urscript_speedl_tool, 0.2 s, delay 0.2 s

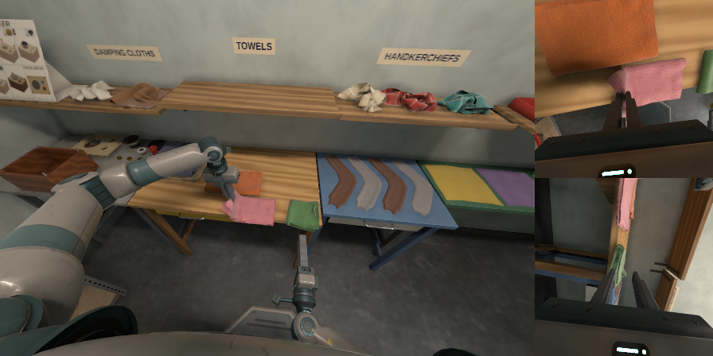R 131 665 277, 10 11 99, 1 -99 10, 40. L -157 627 458, 11 99 -2, 99 -11 -13, 9. Base. Camera 1487, 0 74 67, 100 0 0

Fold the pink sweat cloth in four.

speedl(in_tool([-0.002, 0.000, 0.000, 0.00, 0.00, 0.00]), a=5) # right
rq_move(176) # right
speedl(in_tool([0.002, 0.104, -0.011, 0.45, -0.01, 0.00]), a=5) # left
rq_move(245) # left
set_base([0.000, 0.000, 0.00])
